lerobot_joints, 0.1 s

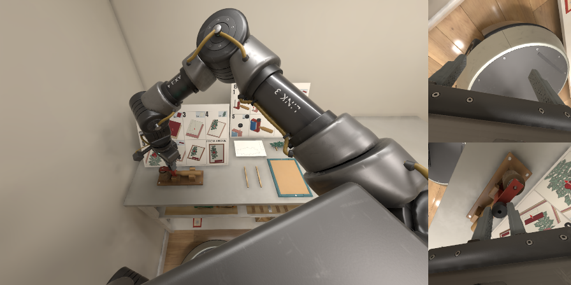R joints 110 -9 -125 92 -51 19 -108, 487 17 938, 0 0 -100, 87 48 0, 26. L joints 18 -9 138 45 13 -39 -122, 114 251 378, 12 -23 -97, 36 -90 26, 110. Torso joints 751. Head -22 49. Camera 123 -29 1445, 61 -25 -75, -37 -93 0
{"right_j1.pos": 110.4, "right_j2.pos": -8.6, "right_j3.pos": -125.3, "right_j4.pos": 92.5, "right_j5.pos": -50.8, "right_j6.pos": 18.7, "right_j7.pos": -107.8, "right_grip.pos": 24, "left_j1.pos": 17.6, "left_j2.pos": -9.0, "left_j3.pos": 138.4, "left_j4.pos": 44.8, "left_j5.pos": 13.4, "left_j6.pos": -39.1, "left_j7.pos": -122.2, "left_grip.pos": 100, "t1.pos": 751.2, "pan.pos": -21.8, "tilt.pos": 48.6}

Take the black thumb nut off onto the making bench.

{"right_j1.pos": 110.5, "right_j2.pos": -8.4, "right_j3.pos": -124.9, "right_j4.pos": 92.5, "right_j5.pos": -51.3, "right_j6.pos": 18.9, "right_j7.pos": -126.5, "right_grip.pos": 16, "left_j1.pos": 17.4, "left_j2.pos": -8.8, "left_j3.pos": 138.4, "left_j4.pos": 44.0, "left_j5.pos": 13.3, "left_j6.pos": -38.7, "left_j7.pos": -122.1, "left_grip.pos": 100, "t1.pos": 752.7, "pan.pos": -21.8, "tilt.pos": 48.6}
